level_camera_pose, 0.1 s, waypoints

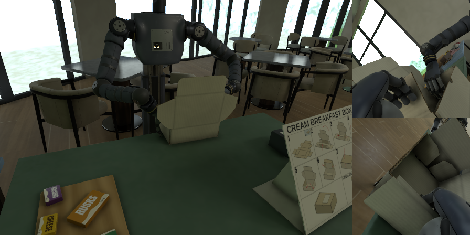R -29 513 878, 9 99 -13, 92 -3 38, 38, tips 15 21 124, 21 76 126, 4 72 125, -13 72 122, -28 75 109. L 181 423 1028, -48 67 -57, 52 74 42, 37, tips 15 -20 124, 21 -71 125, 4 -73 126, -12 -74 122, -28 -76 110. Base. Camera 1311, 1 44 90, 100 -3 0
R493628470509599487592497538038t500500500i500500500m500500500r500500500l500500500 L545606507452567443552574542037t500500500i500500500m500500500r500500500l500500500 B500500500

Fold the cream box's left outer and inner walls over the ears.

R492632470505599487592500538040i501503501 L542607506451569448559571539038i500496501r500499500
